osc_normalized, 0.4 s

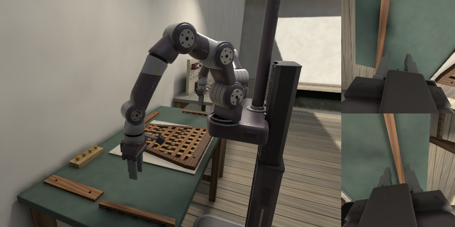R 347 -567 98, 0 0 -100, -1 -100 0, 34. L 307 473 132, 1 -1 -100, 14 -99 1, 34. Base. Camera -40 1000 566, 36 -87 -33, -92 -39 1

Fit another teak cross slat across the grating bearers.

[0.000, 0.000, 0.000, 0.000, 0.000, 0.000, 0.27, -0.082, 0.055, 0.005, 0.007, -0.002, -0.070, 0.27, 0.000, 0.000, 0.000]
